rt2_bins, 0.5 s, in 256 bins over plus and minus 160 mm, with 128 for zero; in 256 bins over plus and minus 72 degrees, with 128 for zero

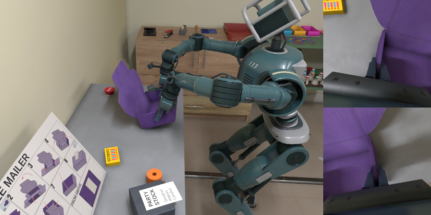R 514 -75 61, 19 -1 -98, -2 -100 1, 9. L 515 155 71, 38 -1 -92, -2 -100 0, 9. Base. Camera 435 1118 739, 5 -84 -54, -100 -7 1

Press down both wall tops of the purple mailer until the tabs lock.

0 134 128 110 129 94 132 255 124 128 108 127 94 132 255 128 128 128
